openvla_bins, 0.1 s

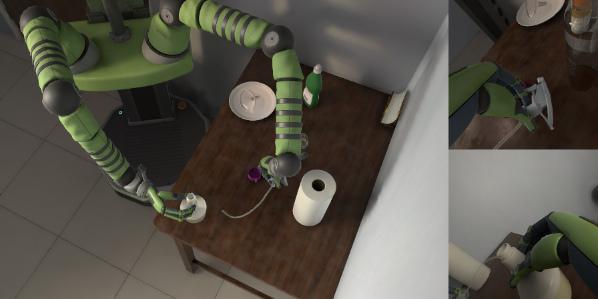R -114 179 1487, 96 4 26, 11 84 -54, 36, tips 15 14 148, 23 64 144, 6 66 143. L 180 114 1546, 16 62 77, 57 57 -58, 27, tips 17 -21 147, 23 -62 143, 6 -64 144. Camera 1487, -3 -49 -87

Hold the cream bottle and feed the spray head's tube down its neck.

128 128 128 128 128 128 45 128 128 128 128 128 128 128 128 128 125 123 119 121 132 130 25 128 128 128 128 128 128 128 128 128
